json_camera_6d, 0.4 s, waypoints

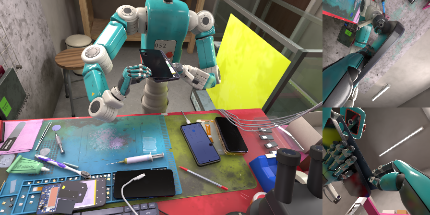R -37 -98 531, 96 -23 18, -11 -86 -50, 0, tips 11 28 82, 14 35 83, 3 33 82, -9 29 81, -18 30 72. L -1 -153 562, -38 -64 -67, 92 -35 -19, 19, tips 32 -70 49, 18 -96 63, 3 -101 67, -11 -97 63, -27 -81 57. Camera 1273, 10 -73 -68
{"right": {"position": [-0.037, -0.098, 0.531], "rotation": [-0.266, -0.456, 0.849, -0.111, -0.861, -0.497], "gripper": 0.000, "thumb": [0.011, 0.028, 0.082], "index": [0.014, 0.035, 0.083], "middle": [0.003, 0.033, 0.082], "ring": [-0.009, 0.029, 0.081], "little": [-0.018, 0.030, 0.072]}, "left": {"position": [-0.001, -0.153, 0.562], "rotation": [0.117, 0.688, -0.716, 0.918, -0.351, -0.187], "gripper": 0.019, "thumb": [0.032, -0.070, 0.049], "index": [0.018, -0.096, 0.063], "middle": [0.003, -0.101, 0.067], "ring": [-0.011, -0.097, 0.063], "little": [-0.027, -0.081, 0.057]}}

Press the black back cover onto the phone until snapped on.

{"right": {"position": [-0.043, -0.097, 0.531], "rotation": [-0.233, -0.391, 0.890, -0.113, -0.899, -0.424], "gripper": 0.000, "thumb": [0.010, 0.047, 0.072], "index": [0.013, 0.020, 0.076], "middle": [0.003, 0.029, 0.080], "ring": [-0.008, 0.027, 0.079], "little": [-0.018, 0.030, 0.072]}, "left": {"position": [-0.001, -0.154, 0.561], "rotation": [0.014, 0.682, -0.731, 0.923, -0.290, -0.253], "gripper": 0.019, "thumb": [0.032, -0.070, 0.049], "index": [0.018, -0.096, 0.063], "middle": [0.003, -0.101, 0.067], "ring": [-0.011, -0.097, 0.063], "little": [-0.026, -0.080, 0.058]}}
